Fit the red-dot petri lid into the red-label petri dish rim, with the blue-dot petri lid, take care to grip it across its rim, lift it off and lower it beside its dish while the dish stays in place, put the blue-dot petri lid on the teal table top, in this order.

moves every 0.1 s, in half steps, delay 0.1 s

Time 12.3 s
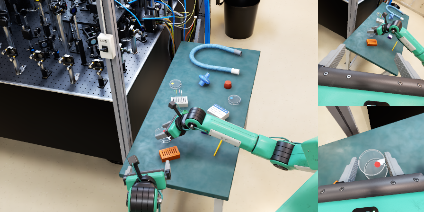C542 R484826566433567532543500590060e606809515 L476755463502544590599488504110e473805359

R518512499
R508510500
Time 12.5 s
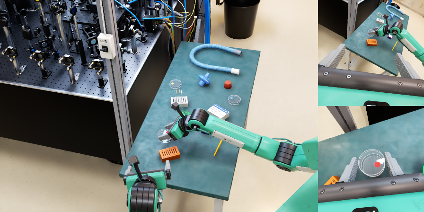C542 R486827566433567532543500590060e607810515 L477755463502544590599488504110e473805359

R502508499
R502510499
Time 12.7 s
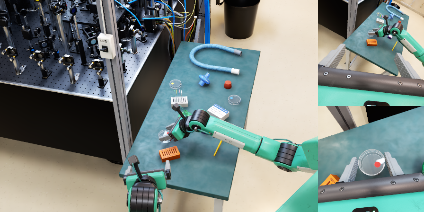C542 R486829566433567532543500590060e608810515 L476755463502544590599488504110e473805359

R502510499
R502508499
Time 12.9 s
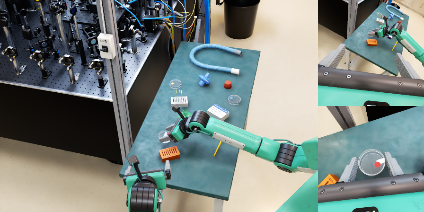C542 R486830566433567532543500590060e608811514 L476755463502544590599488504110e473805359

hold
hold
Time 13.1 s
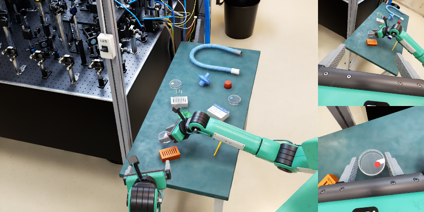C542 R486830566433566532543500590060e608811514 L477755463502544590599488504110e473805359

R502502499500500500517
hold
hold
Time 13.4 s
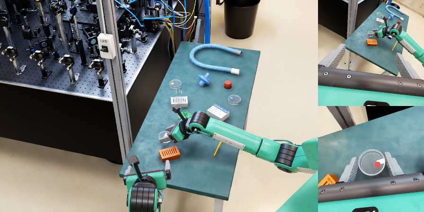C542 R486830566433566532543500590069e608811514 L477755463502544590599488504110e473805359

R502496499
hold
